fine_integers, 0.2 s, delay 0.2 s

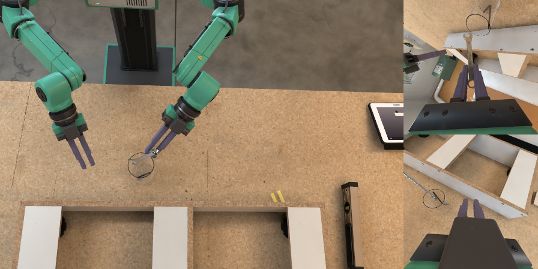R 707 -55 205, 65 30 -69, 42 -91 0, 13. L 682 125 247, 59 -59 -56, 40 81 -43, 12. Camera 968 169 1281, -31 9 -95, 1 100 9
70668,-5463,20455,-26859,-5913,-11417,1311,68200,12489,24710,2753,22490,-7412,1171

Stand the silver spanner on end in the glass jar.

70658,-5461,20463,-26880,-5906,-11398,1312,68043,12919,23474,2748,22480,-7416,0
